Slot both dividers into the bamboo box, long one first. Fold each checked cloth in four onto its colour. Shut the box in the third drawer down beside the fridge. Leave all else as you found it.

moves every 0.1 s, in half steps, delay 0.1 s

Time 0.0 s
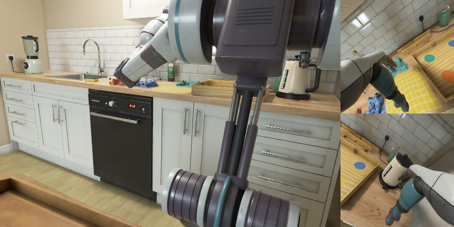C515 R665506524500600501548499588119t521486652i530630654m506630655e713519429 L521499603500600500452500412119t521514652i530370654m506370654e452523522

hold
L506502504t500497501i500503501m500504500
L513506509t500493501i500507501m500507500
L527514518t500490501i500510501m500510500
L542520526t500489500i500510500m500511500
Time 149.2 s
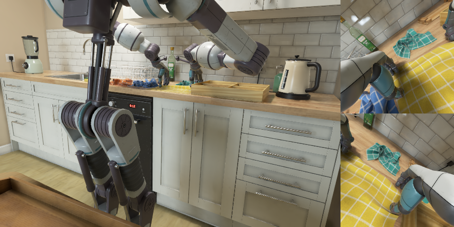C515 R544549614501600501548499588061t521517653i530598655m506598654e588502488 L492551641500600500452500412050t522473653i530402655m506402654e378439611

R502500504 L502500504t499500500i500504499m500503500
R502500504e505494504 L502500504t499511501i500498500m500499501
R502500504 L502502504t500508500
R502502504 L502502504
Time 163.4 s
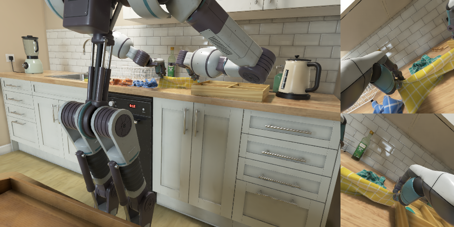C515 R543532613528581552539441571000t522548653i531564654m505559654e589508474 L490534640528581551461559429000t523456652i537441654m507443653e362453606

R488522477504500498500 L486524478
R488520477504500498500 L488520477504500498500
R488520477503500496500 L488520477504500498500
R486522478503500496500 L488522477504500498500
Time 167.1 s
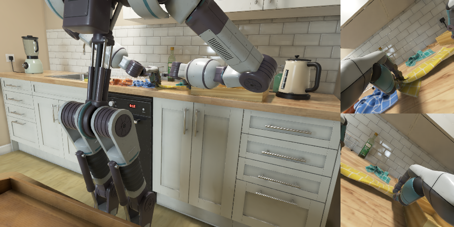C515 R535543598529579553538439570000t522548653i531564654m505559654e587515463 L482545626529580553462561430000t523456652i537441654m507443653e358463603

R499438498474500515500e522460534 L500436500473500514500
R498440496472500516500e520460535 L498438496472500516500
R496442493472500515500e515462537 L498440492472500516500
R495444489472500515500e512464537 L495444487472498515500
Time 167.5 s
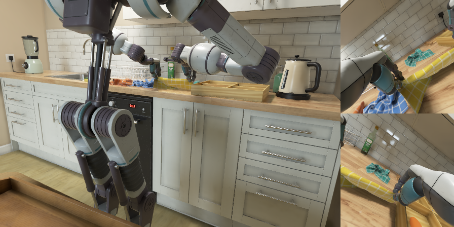C515 R535531597520591537544458579000t522548653i531565654m505560654e591508470 L482533624520591537456542421000t523456652i537441654m507443653e355450603

R490458480472500516500e510472533 L489458479472498515500
R485462474472500516500e507476530 L486462473472500515500
R482468469472500515500e503478528 L483468471472500516500
R481472467473500514500e501480524 L481472467474500515500
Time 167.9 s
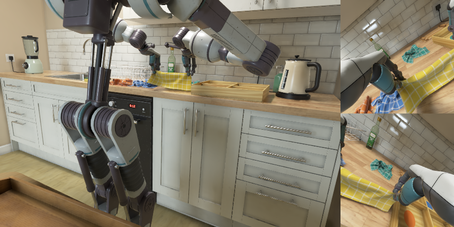C515 R531523591509598518547480586000t522548653i531565654m505560654e593501476 L479524619510598518453520414000t523456652i537441654m507443653e352438603

R481482463477502512500e500488518 L480484461477500512500
R479488459480502510500e499494512 L479490459480498510500
R476492458488500506500e500500504 L476494458487498509500
R475500456493500504500e500504496 L475500456492500506500
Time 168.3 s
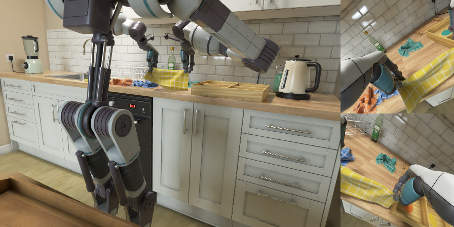C515 R526519581501600502548497588000t522548653i531565654m505560654e593498479 L473521608501600502452502412000t523456652i537441654m507443653e350431601

R474508453e497508490 L474506453
R474506453 L474506453
R474510453498500501500 L473510451e485506492
R475512455 L475512455e486508494
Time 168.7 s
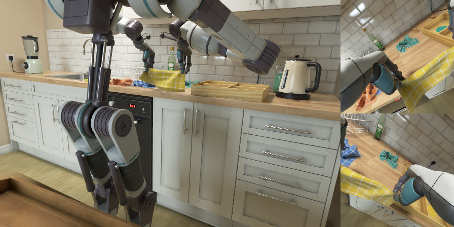C515 R520521571500600501548499588000t522548653i531565654m505560654e593501476 L467522598500600500452500412000t523456652i537441654m507443653e346432599

R478512462 L480514461e487512496
R482522469 L484524468e493516499
R489530479 L489530479e499514503
R494532488 L494534488e504516503
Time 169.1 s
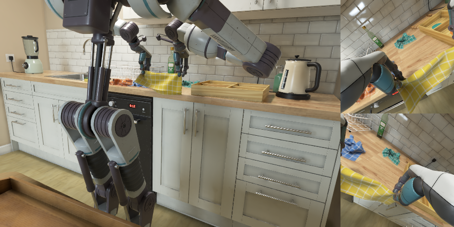C515 R517524564500600501548499588000t522548653i531565654m505560654e593503474 L464526591500600500452500412000t523456652i537441654m507443653e344434599

R496536493 L496536493e506518504
R499536498 L499536498e507518505
R502534504 L503536505e510516506
R506528512 L506528512e510512506
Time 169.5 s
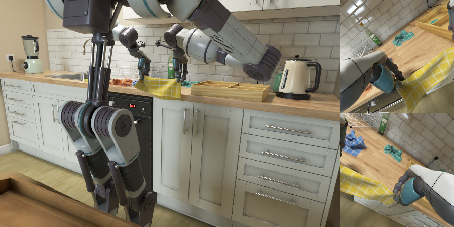C515 R516533563500600500548500588000t522548653i531565654m505560654e592506469 L463534590500600500452500412000t523456652i537441654m507443653e347439600

R514520522 L511518521e510504506
R515518526 L515518528e513506507
R519512533500500500500 L517510534e513500507
R519512533 L517510534e514498506
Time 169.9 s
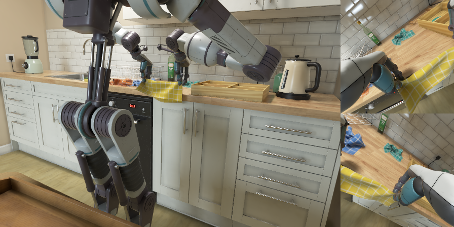C515 R519536568500600500548500588000t522548653i531565654m505560654e592506469 L466538595500600500452500412000t523456652i537441654m507443653e349440601

R520510535 L518510536e514498506
R518506536500500500500 L520508535498500501500
R518510536496500502500 L518510536496500502500
R522508538496500502500 L520506539496500502500
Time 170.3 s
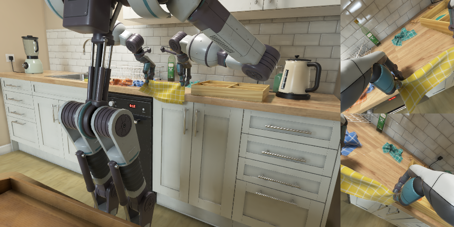C515 R523538575500600499548501588000t522548653i531565654m505560654e591505472 L470540602499600499452498412000t523456652i537441654m507443653e352439603

R523506540496500505500 L521506541496500502500
R522506538496500505500 L522506538494500501500e525488510
R522506538493500504500 L522504538493500504500
R522506538493500504500e499490525 L523504540491500505500
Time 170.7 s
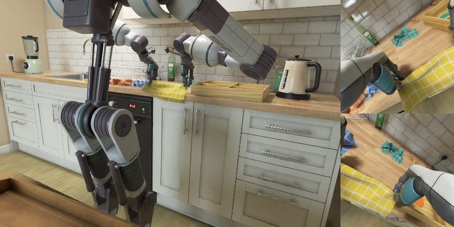C515 R527540584497600494548506588000t522548653i531565654m505560654e591505475 L474541611497600495452494412000t523456652i537441654m507443653e357438605

R524506542494500505500e499488525 L522504543491500505500
R524506542494500505500e497490524 L522504543493500504500
R523506540493500504500 L523504540493500504500
R522504538493500504500 L523504540493500504500
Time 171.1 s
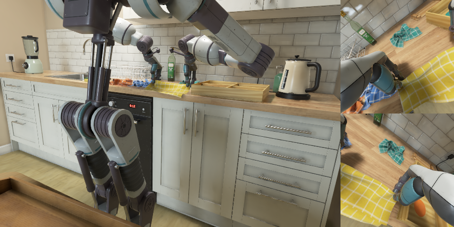C515 R532541592494599488547513587000t522548653i531565654m505560654e590503481 L479543619494599488452487413000t523456652i537441654m507443653e363436607

R522508538491502505500 L521508541493500504500
R523508540491500505500 L521506541493500504500e534494510
R522506543494500505500 L521506541493500504500e536492509
R523506540494500505500 L523506540493500504500e538496508
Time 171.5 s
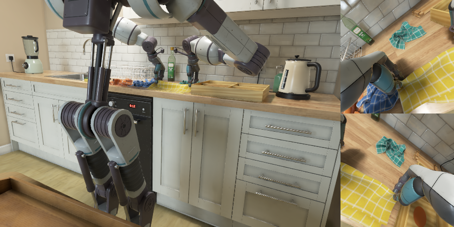C515 R537543602490598481547522586000t522549653i531565654m505560654e587502489 L484544629490598481453479414000t522456652i537441654m507443653e372435609

R523506540493500504500 L521506541493500504500
R523506540493500504500 L521506541493500504500
R523508540493500504500 L521506541491500505500
R522508538493500504500 L523506540493500504500
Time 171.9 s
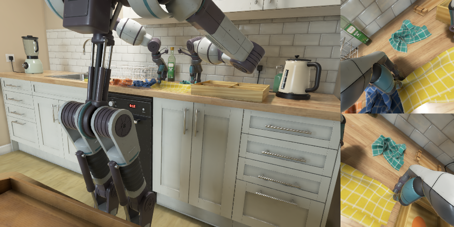C515 R541544609487596476546528585000t522549653i531565654m505560654e585500495 L488546636487596476453473416000t522456652i537441654m507443653e378435611

R522508538493500504500 L523506540493500504500e539502507
R520506535495500503500 L518506536493500504500
R515504526496502502500 L514502527
R508500516 L508500516499500503500
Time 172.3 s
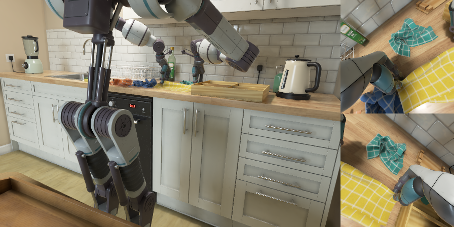C515 R546546617484594470545534583000t522549653i531565654m505560654e582499502 L493547644484594470454466418000t522456652i537441654m507443653e387436612

R504500507500500500500 L504500507
hold
L500500500
hold
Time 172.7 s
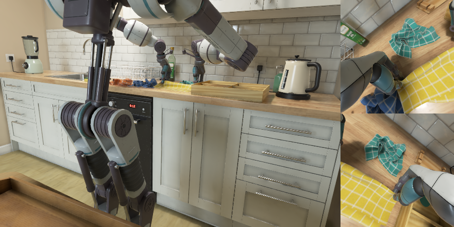C515 R546546618484594470545534582000t522549653i531565654m505560654e581498504 L493547646483594470455466418000t522456652i537441654m507443653e389437612

Ri498483493 Lt502476491
R501498502t502515494i499493496m501501498e503492501 L501500502t501485495i493506497m499496500
R502498504t500493499i500512500m500516501 L502498504t499504500i494487501m499483502
R503496505t500477501i500527502m500528501 L502496504t499518501i494471501m499470502
R502498504t500474502i499522501m500525501 L502498504t501522502i497471500m500474502
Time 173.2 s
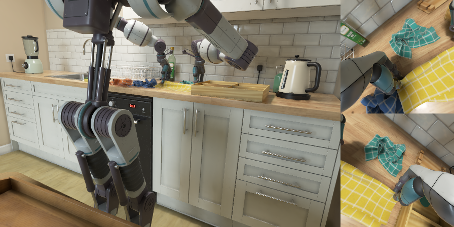C515 R547545619484594470545534583002t522547651i530571654m506569654e581497504 L494547646483594470455466418002t521455651i532434654m506432654e389437612

R502496504t500482501i500515500 L502498504m500485500
R503496505t500494500i500504499m500507500 L503496505t500506501i499493500m500493500
R502498504i500501500m500503500 L502498504t500501500i500499500
R502498504 L502498504
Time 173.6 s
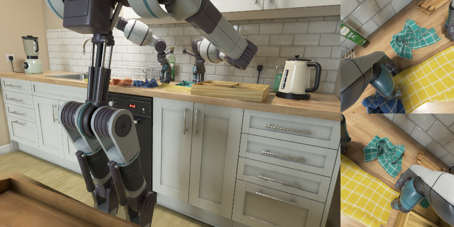C515 R547545620484594470545534583045t522525653i530591655m506590655e581497505 L494546647483594470455466418045t521475653i530409654m506411655e390437612

R502498504 L502496504
R502498504 L503496505
R502498504 L502498504
R503496505 L502498504
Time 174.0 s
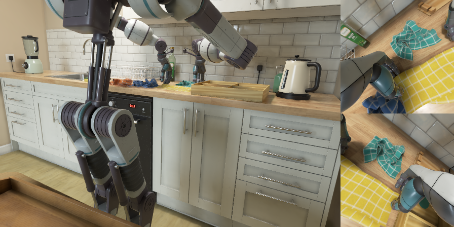C515 R547544620484594470545534583046t522525653i530591655m506591655e581496505 L495546648483594470455466418045t522475653i530409654m506409655e390437612

R503496505 L502498504
R502496504 L502496504
R502494504504500498500 L502492504504500498500
R502486504507500496500 L502486504506500495500
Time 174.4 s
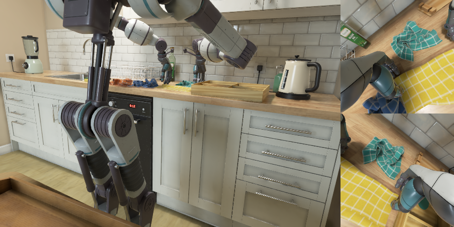C515 R548544621484594470545534583046t522525653i530591655m506591655e581496506 L495545649483594470455466418045t522475653i530409654m506409655e390436612

R502474504511500495500 L502476504510500493500
R502466504516500492500 L502466504516500492500
R502462504519500488500 L502458504520500490500e475472495
R502462499519500488500 L498458501520500490500
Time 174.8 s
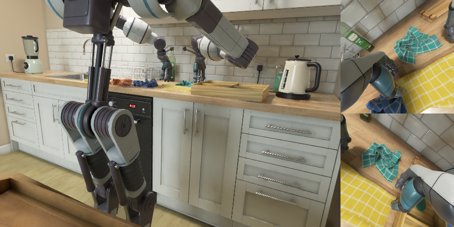C515 R549539623488597478546525585046t522525653i530591655m506591655e583495504 L496540650488597478453475415045t522475653i530409654m506409655e387434612

R496460493518500491500 L495458498518500491500
R492464488516500492500 L491460496515500490500
R491464487516500492500 L486460494515500490500
R491468487514500493500e517492480 L486464494514500493500
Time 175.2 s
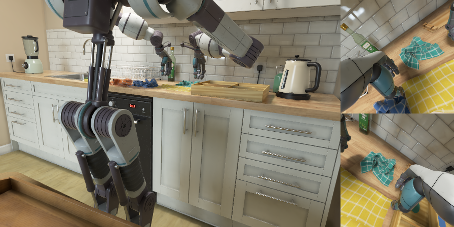C515 R549530622495600491548510587046t522525653i530591655m506591655e586495499 L495531650495600491452490413045t522475653i530409654m506409655e379430610

R495476489511500495500 L491472496511500495500
R496486493505500497500 L496484497507500496500e487490496
R499494498502500499500 L497496499
hold
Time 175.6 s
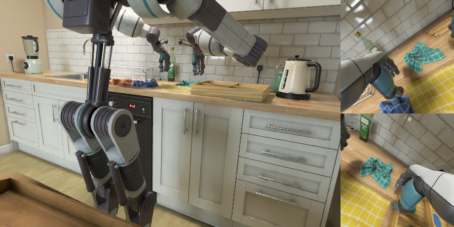C515 R547525620500600500548500588046t522525653i530591655m506591655e588494496 L493525650500600500452500412045t522475653i530409654m506409655e373428609

hold
hold
R497500499500494500500t500499500i500501500m500501500 L496496500
R493502499500488500500t500496500i500505500m500504500 L491494500
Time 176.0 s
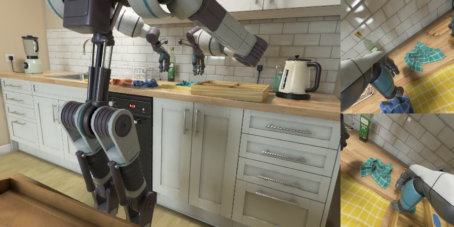C515 R547525620500600500548500588046t522525653i530591655m506591655e589493496 L493525650500600500452500412045t522475653i530409654m506409655e373428609

R487504502500482500500t500492500i500508500m500508500 L480492501
R482506505500474500500t500490500i500510500m500510500 L471492501
R480506506500468500500t500491500i500508500m500508500 L467490501
R478506505500468500500t500495500 L467488501
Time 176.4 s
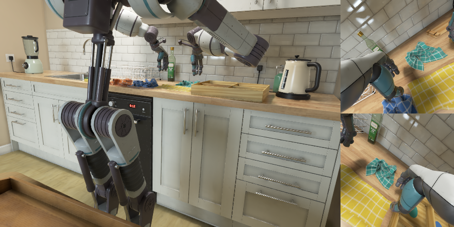C515 R545525621500600500536500593060t521518653i530599655m506599655e589493495 L489523650500600500452500412045t522475653i530409654m506409655e369427608

R479506504501468502500 L465488502
R480506506501466502500 L464490500
R480506506501466502500 L464490500e467490488
R479504506501468502500 L465488502
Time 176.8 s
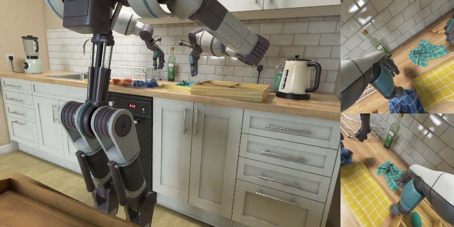C515 R540527622501600500511500599070t521513653i530603655m505603655e590493494 L481521650500600501452501412045t522475653i530409654m506409655e361427605

R478506505498468501500 L465486502
R478506505498466501500e501488506 L467488501
R478506505501466502500e501488506 L467488501
R478508505501468502500 L467490501498502501500
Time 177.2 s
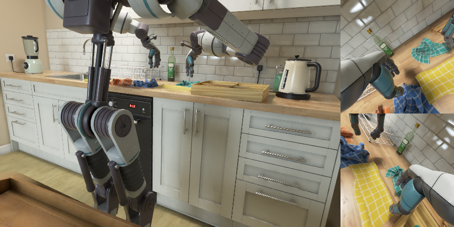C515 R535528623501600500483500599070t521513653i530603655m505603655e590490496 L473518651500600501452501412045t521475653i530409654m506409655e352425601

R478512505499468503500 L469492500498504501500
R479510506501466502500 L471490501500504500500
R477510507500466500500 L471490501500504500500
R474514506500468500500 L473492500500508500500
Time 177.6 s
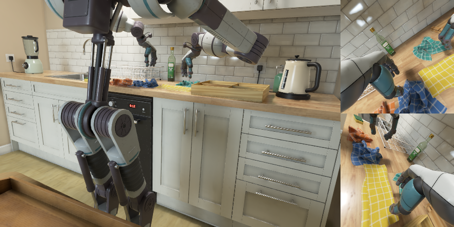C515 R530530624500600501462500592070t521513653i530603655m505603655e589490498 L467516651500600500450500413045t521475653i530409654m506409655e347426599

R474516506499468503500 L476492501500510500500
R473518505499468503500 L479494499497510499500
R474518506500468500500 L479494499498510501500
R472520507500466500500 L482496500500512500500
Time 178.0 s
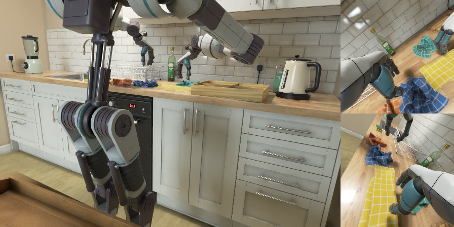C515 R525533625500600501440499580070t521513653i530603655m505603655e586491502 L462514651500600500445500417045t522475653i530409654m506409655e341426596

R472520507500466500500 L482496500500514500500e480496488
R472520507498468501500 L481496498500514500500e479492486
R472520507498470501500 L484494499500514500500e480498488
R474518506501470502500 L486494498499512498500e483502489
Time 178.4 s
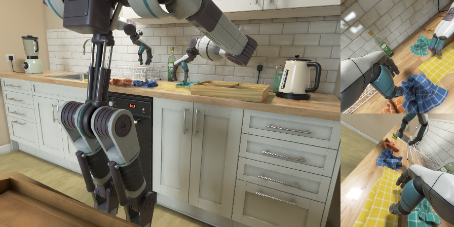C515 R519538627500600500422500563070t521513653i530603655m505603655e581493508 L458513651500600501437500423045t521475653i530409654m506409655e336426593

R481518503500478500500 L487500497498508501500
R488506504500486500500 L493496499500506500500
hold
hold
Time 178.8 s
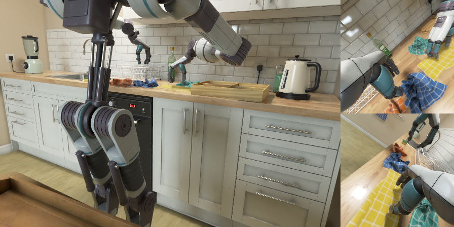C515 R514541628499600501412499548070t521513653i530603655m505603655e577494513 L455512650500600500431500428045t521475653i530409654m506409655e333426591

hold
hold
R498504501
R497508499
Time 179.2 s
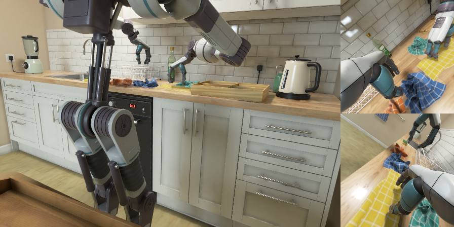C515 R514541628499600501412499548070t521513653i530603655m505603655e577494513 L455512650500600500431500428045t522475653i530409654m506409655e333426591

R497516499
R498520501
R498524501
R497524499
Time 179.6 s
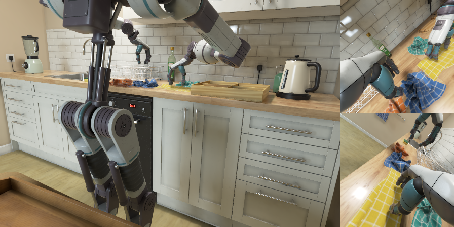C515 R514544628499600500412499548070t521513653i530603655m505603655e576496513 L455512650500600500431500428045t522475653i530409654m506409655e333426591

R497520499
R498516501
R500514500e500498500
R502512499e502498499
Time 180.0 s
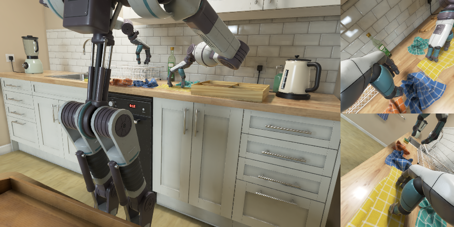C515 R513548628499600501412499548070t521513653i530603655m505603655e575497512 L455512650500600500431500428045t521475653i530409654m506409655e333426591

R502508499
R500510500
hold
R502510499
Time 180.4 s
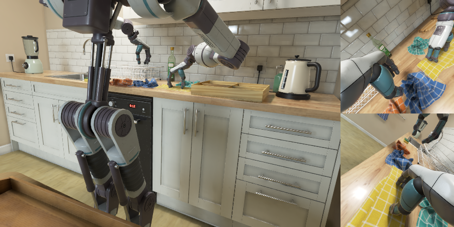C515 R513549628499600501412498548070t521513653i530603655m505603654e575497512 L455512650500600500431500428045t522475653i530409654m506409655e334426591

Rm501501500
hold
Rt500503500i500499499m500498500
Rt500506500i500496499m500495500
Ri500495500
Ri500495500m500495500
Rt501505500i500495500m500496500
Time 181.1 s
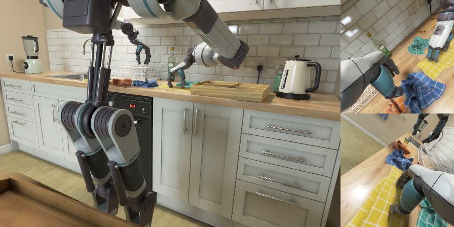C515 R513549628499600501412499548063t521516653i530599654m506599654e575497512 L455512650500600500431500428045t522475653i530409654m506409655e334426591

Ri500495500m500496500
Rt501504500i500495500m500496500
Rt501504500m500496500
Rt501505500i500496500m500496500
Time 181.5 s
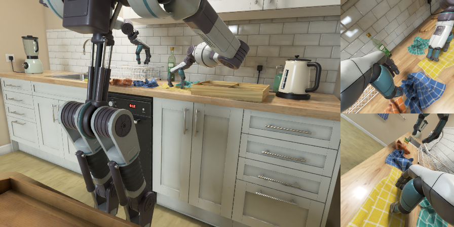C515 R513549628499600501412499548057t521518653i530595654m506595654e575497512 L455512650500600500431500428045t522475653i530409654m506409655e334426591

Ri500496500m500496500
Rt500505500i500496500m500496501
Rt500505500i500496500m500496501
Ri500496500m500496500
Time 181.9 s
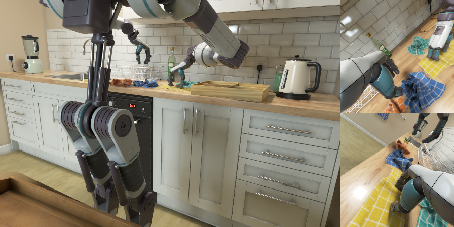C515 R513549628499600501412499548049t521521653i529592654m506590654e575497512 L455512650500600500431500428045t522475653i530409654m506409655e334426591

Rt501505500i500496500m500495500
Rt501505500i500496500m500496500
Rt501505500m500496500
Rt500505500i500496500m500496500
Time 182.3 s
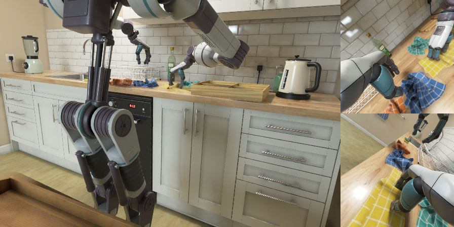C515 R513549628499600501412499548040t521525653i529587654m506584654e575497512 L455512650500600500431500428045t522475653i530409654m506409655e334426591

Rt500505500m500496500
Rt500505500i500496500m500496500
Rt501506500i500496500m500496500
Rt501506500m500496501
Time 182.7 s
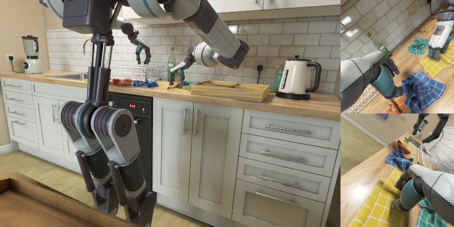C515 R513549628500600501412499548033t520528653i529583654m506580654e575497512 L455512650500600500431500428045t522475653i530409654m506409655e334426591

Rt501506500i501496501m500496501
Rt501506500i501496500m500495500
Rt500506500i500495500m500495500
Rt500506500i500495500m500495500
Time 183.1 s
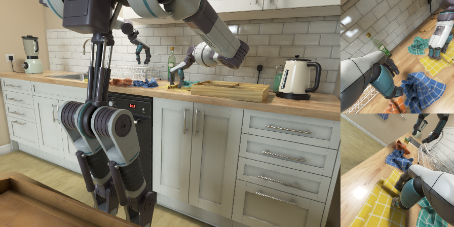C515 R513549628499600501412499548020t521535654i530578654m506573654e575497512 L455512650500600500431500428045t522475653i530409654m506409655e333426591

Rt500506500i500496500m500495500
Rt501506500i500495500m500495500
Rt501507500i500495500m500495500
Rt500507499i500495500m500495500
